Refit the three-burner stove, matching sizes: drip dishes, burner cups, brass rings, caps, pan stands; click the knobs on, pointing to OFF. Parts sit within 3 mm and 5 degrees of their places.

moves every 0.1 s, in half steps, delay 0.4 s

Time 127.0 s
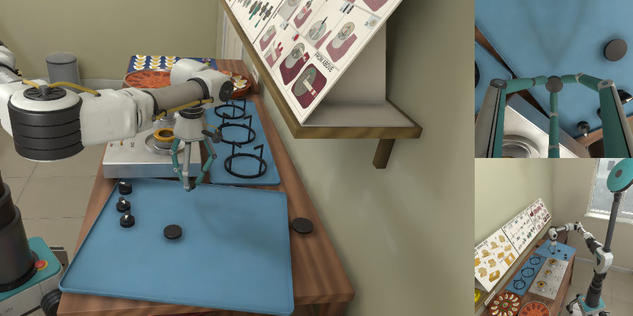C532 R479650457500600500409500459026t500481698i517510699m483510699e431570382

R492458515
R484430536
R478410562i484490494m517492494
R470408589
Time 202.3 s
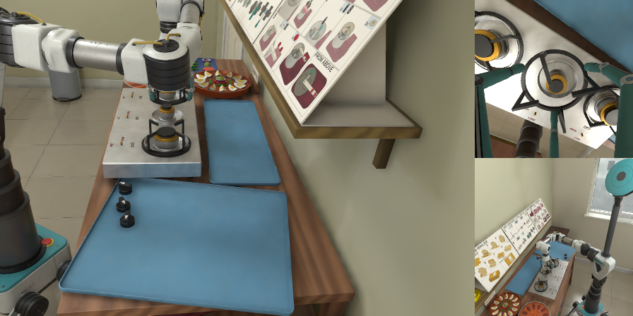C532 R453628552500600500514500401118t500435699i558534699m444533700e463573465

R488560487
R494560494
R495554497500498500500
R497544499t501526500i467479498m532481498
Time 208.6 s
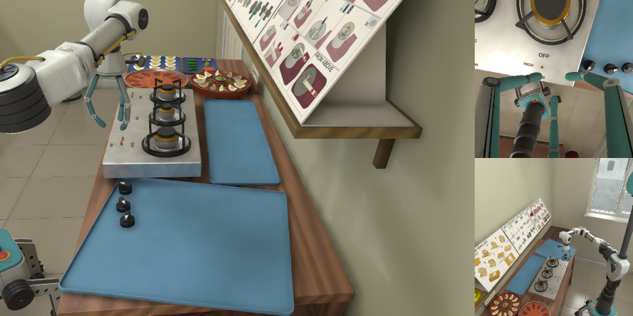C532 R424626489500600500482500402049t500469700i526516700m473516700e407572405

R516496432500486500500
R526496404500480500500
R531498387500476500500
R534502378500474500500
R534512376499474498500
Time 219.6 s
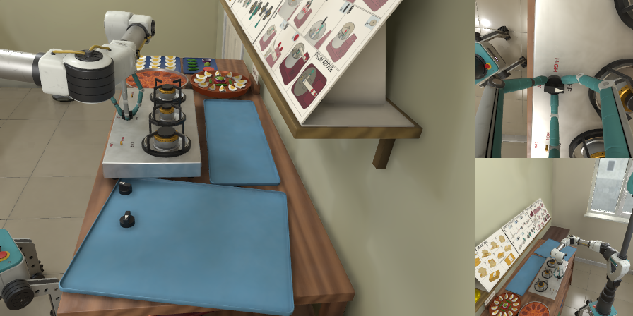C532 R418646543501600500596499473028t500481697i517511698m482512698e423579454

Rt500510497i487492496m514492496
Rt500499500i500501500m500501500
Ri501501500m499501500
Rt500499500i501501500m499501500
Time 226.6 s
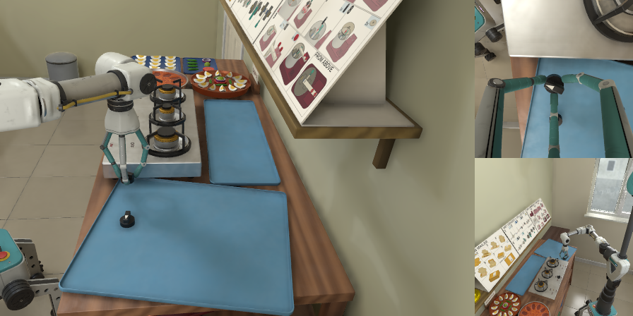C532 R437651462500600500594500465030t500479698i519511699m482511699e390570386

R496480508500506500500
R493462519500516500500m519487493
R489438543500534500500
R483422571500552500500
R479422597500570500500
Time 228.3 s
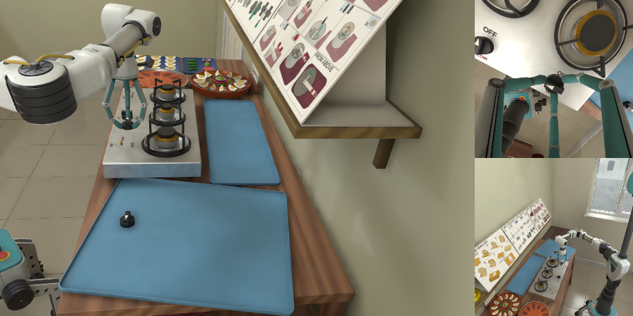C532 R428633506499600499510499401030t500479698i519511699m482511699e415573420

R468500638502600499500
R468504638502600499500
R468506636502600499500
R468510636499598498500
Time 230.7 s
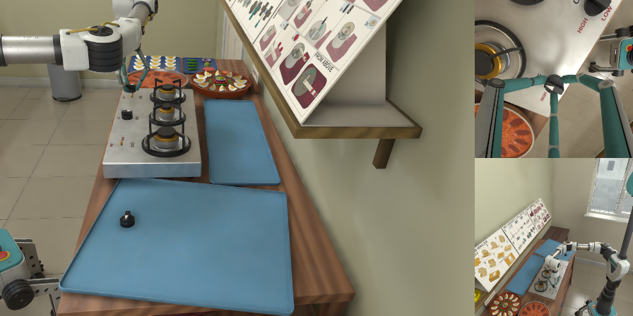C532 R412638582499600500400499490028t500480698i518511698m482511699e418576492

R496520501
R497522499
R497526499
R497530499
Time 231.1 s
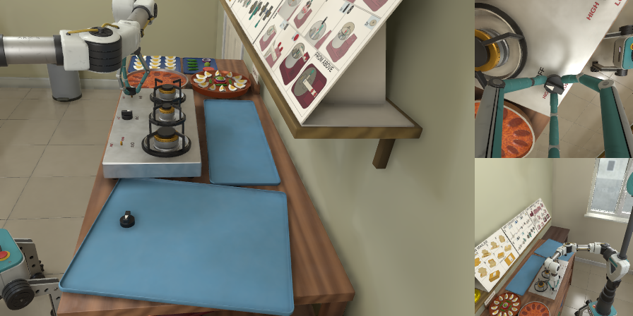C532 R412642585500600500401500490028t500480698i518511698m482511699e416577497

R497534499
R498534501
R498534501t500539483i453473473m548472472
hold
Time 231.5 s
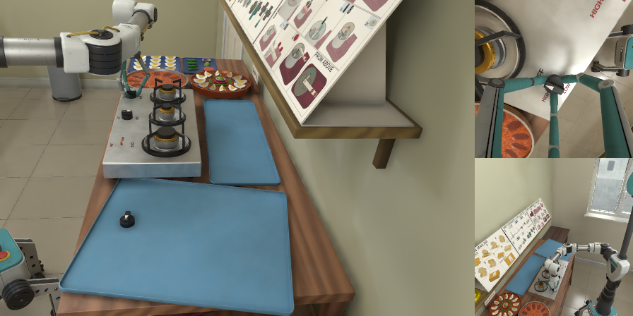C532 R412645586500600501401500490028t500479698i518510698m482510699e416579496

hold
R498520501
R497510499
R497500499
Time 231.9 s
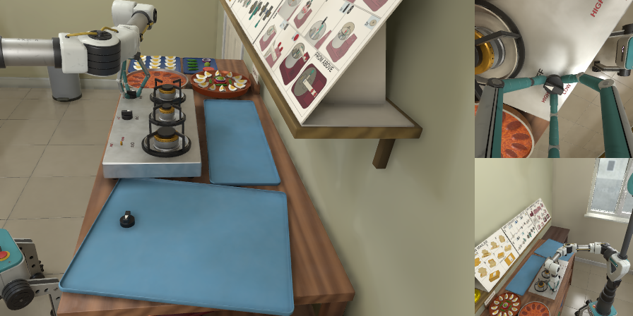C532 R412646586501600501401501490028t500479697i518510697m483510698e416580496

R496490499
R496490499
hold
hold
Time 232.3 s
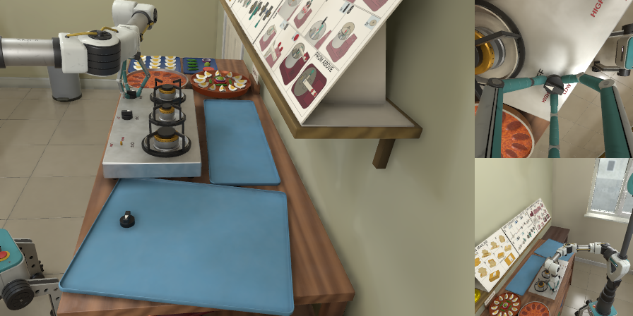C532 R412646586500600501401500490028t500479697i518510697m483511698e416580497

hold
R496492499500500500500t500520493i474485489m526485489
Rt500500499i500500501m501500500
Rt500499500i501500500m499500500
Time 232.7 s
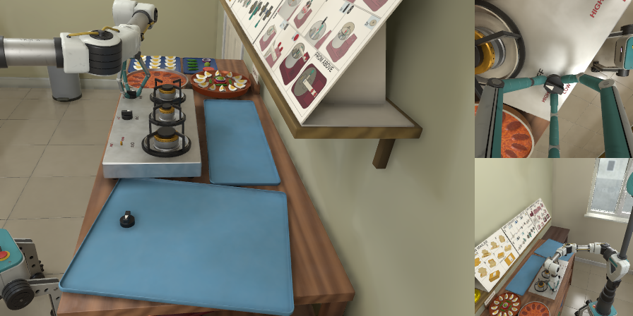C532 R412645586500600500401500490028t500479697i518510698m483511698e416579497

Rt500499500i501501500m499501500
Rt500499500i501501499m499501500
Rt500499500i501501500m499501500
Rt500497500i502501500m498501500
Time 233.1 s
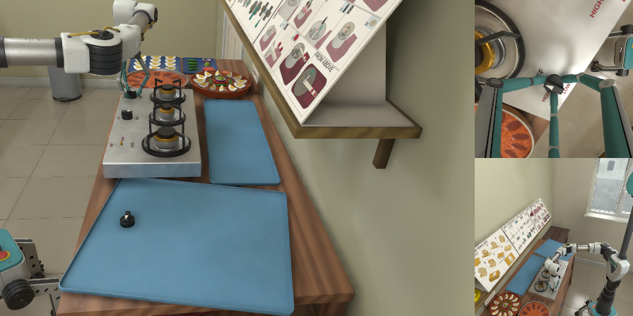C532 R412645585500600500401500490031t500477697i519511699m481511699e416579496

Rt500498500i502501500
Ri503502500m496502500
Rt500499501i503502500m496502500
R498492501t500497502i503502501
R498482501i503501501m498501500
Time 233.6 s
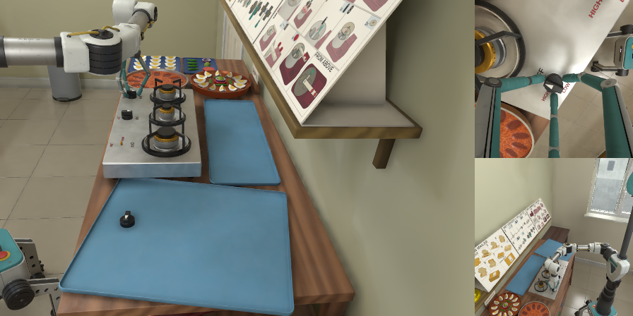C532 R412645585500600500401500490037t500474697i521512698m479513699e416579496

R499466496t500497501i502501501
R500448487
R505442463m499500500
R512446427
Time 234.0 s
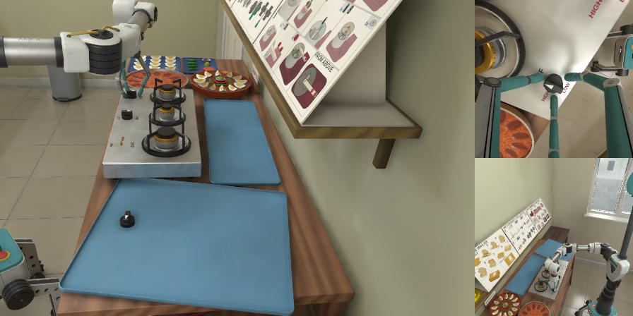C532 R412644585500600500401500490045t500471699i525515699m475515699e416579496

R518460391
R525472366
R526484351
R529490346e522498350
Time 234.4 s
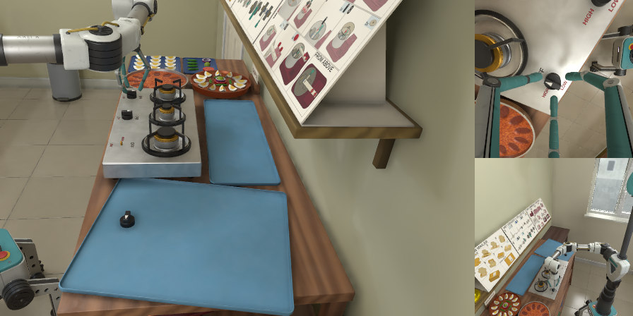C532 R412638583500600500401500490048t500469700i526515699m474515699e417576495

R528494344
R528496344
R526498345
R526498345498502501500
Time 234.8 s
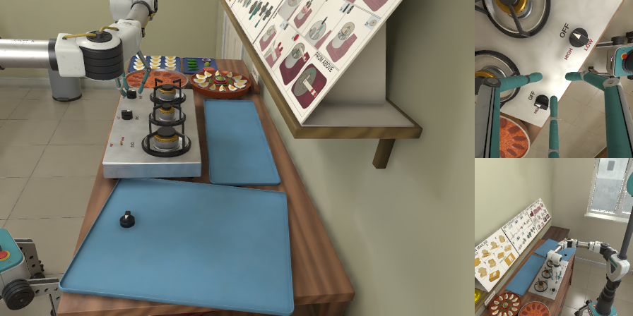C532 R417633563500600501401501490048t500469700i526515700m474515699e422575478

R526498345
R528496344
R528496344
R528496344
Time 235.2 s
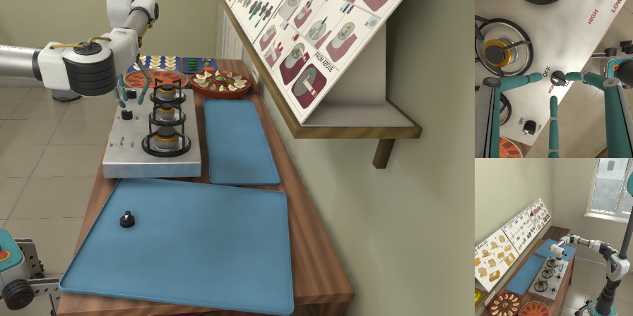C532 R421633539500600501401501490048t500469700i526515700m474515699e423575454

R528498344
R528498344
R528496344
R528496344
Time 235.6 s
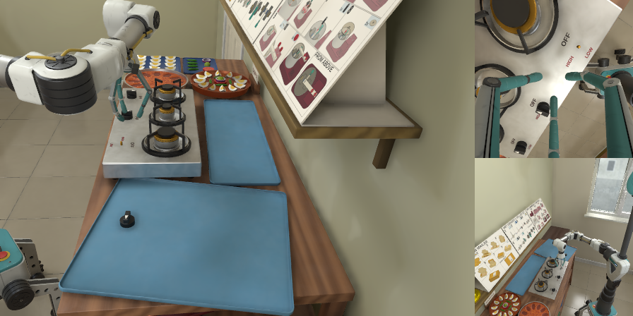C532 R426633516500600501400500491048t500469700i526515700m474515699e419575431

R526498345
R526498345
R528500344e405484398
R528506344e404488409
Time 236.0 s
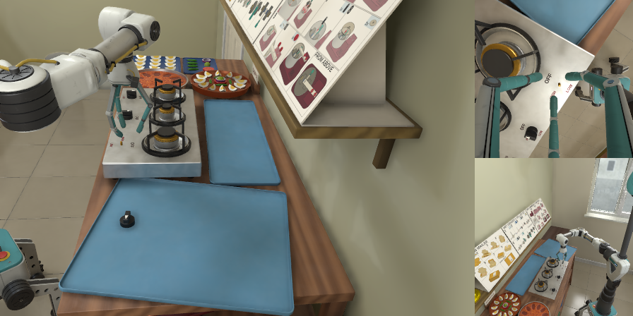C532 R431633495500600501400500491048t500469700i526515700m474515699e409573409

R529514346500502500500e408492422
R527524349
R527538353
R523554362
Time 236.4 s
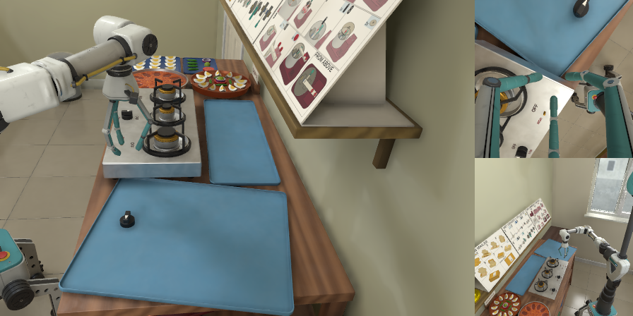C532 R436633468500600500400500491048t500469700i526515700m474515699e396570392

R519564383
R514564414497500499500
R508550445
R502530472
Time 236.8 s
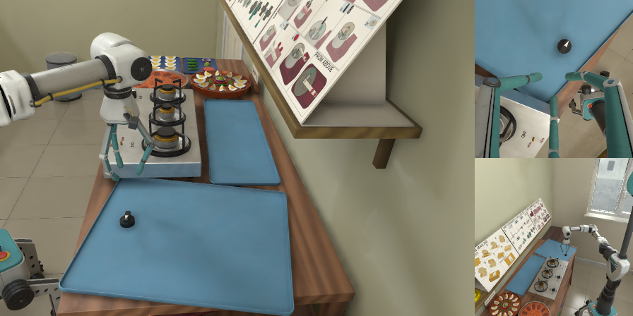C532 R441638445500600501400500492048t500469700i526515700m474515699e382569380

hold
hold
hold
hold
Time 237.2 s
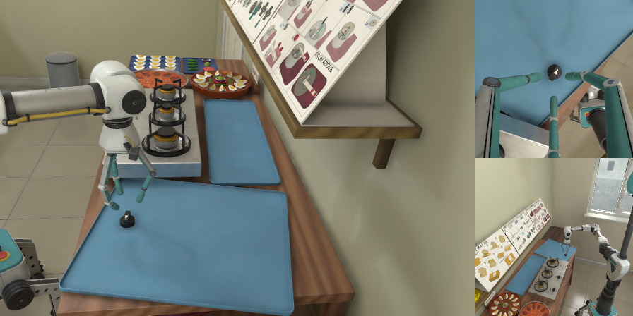C532 R443647432500600500400500491048t500469700i526515700m474515699e374567375

R498508501
R499522503e505506503
R499540503e508508504
R499552503e510510505
R499552503
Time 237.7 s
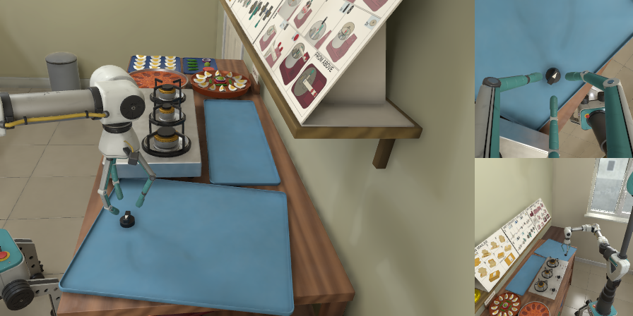C532 R443648431500600500400500492048t500469700i526515700m474515699e374567375

R498548501
R498534501
R498522501
R496512501
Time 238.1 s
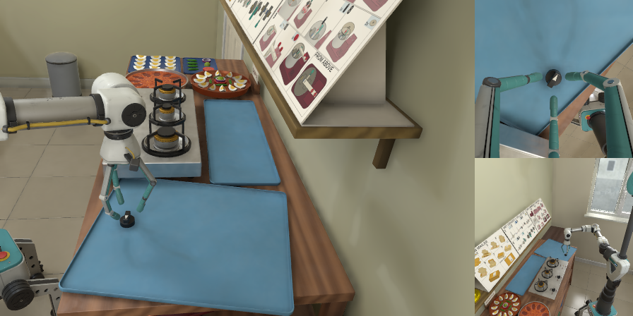C532 R444653431500600500400500491048t500469700i526515700m474515699e374568376

hold
hold
Rt500503500i498499500m502499500
Rt500508500i493496500m507496500
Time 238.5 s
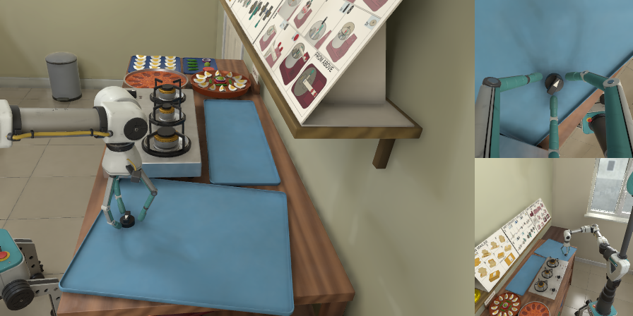C532 R444660431500600500400500492048t500469700i526515700m474515699e375568376

Rt500512500i490494500m510495500
Rt500501500i499499500m501500500
R497496499t500505499i494496498m505497499
Rt500510496i486492494m512492495
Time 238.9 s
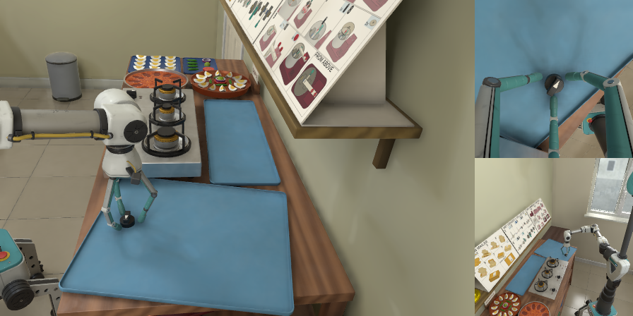C532 R444661431500600500400500492047t500470700i526515699m474515699e376568376

Rt500513496i484491495m515491495
hold
Ri486491496m514492496
R498490501t500511497i485490495
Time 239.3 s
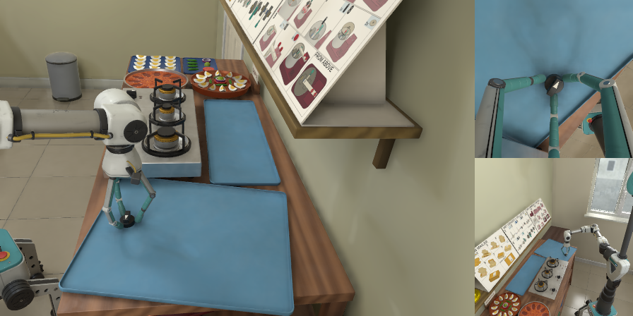C532 R444661431500600500400500491034t500477699i520512699m480512699e376568376

R496480501t500512497m515492495
R496460501i485489495
R496444501i484489495m516491495
R496442501i483489494
